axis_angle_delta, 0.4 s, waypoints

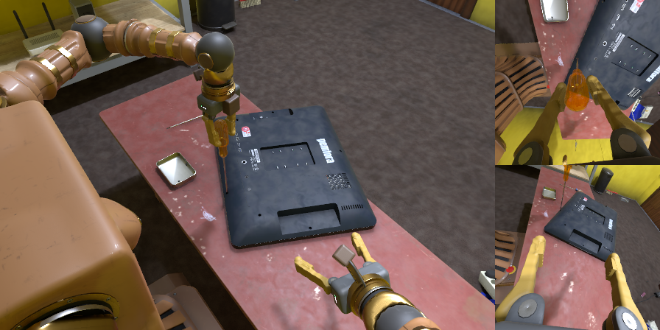R 434 -180 220, 27 84 -47, 96 -25 9, 100. L 443 178 244, 0 0 -100, 98 21 0, 31. Camera 111 -383 846, 39 55 -74, 81 -59 -1

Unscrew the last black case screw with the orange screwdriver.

right position: 0.0 0.0 0.0; rotation: -0.39 0.50 0.77 0.1
left position: 0.1 0.0 0.4; rotation: 0.00 0.01 -1.00 29.1; gripper: 2.2
